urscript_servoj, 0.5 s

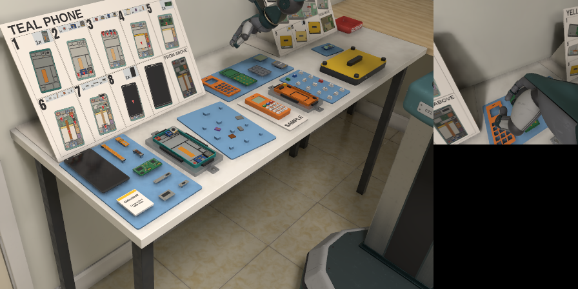R joints 77 37 103 -1 70, 243 -622 939, 63 -23 -74, -59 -76 -27, 7, tips 18 31 106, 18 63 108, 6 43 74. Torso joints 628. Base. Camera 1204 291 1507, -58 -57 -58, -73 68 7
servoj([1.3410, 0.6457, 1.7952, -0.0227, 1.2149])
rq_move(235)
set_thumb([0.018, 0.031, 0.106])
set_index([0.018, 0.063, 0.108])
set_middle([0.006, 0.043, 0.074])
set_torso([0.628])
set_base([0.000, 0.000, 0.0000])

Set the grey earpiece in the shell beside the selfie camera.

servoj([1.2728, 0.6330, 1.7409, 0.3246, 1.5238])
set_thumb([0.017, 0.031, 0.106])
set_index([0.017, 0.063, 0.107])
set_base([0.000, 0.000, 0.0006])
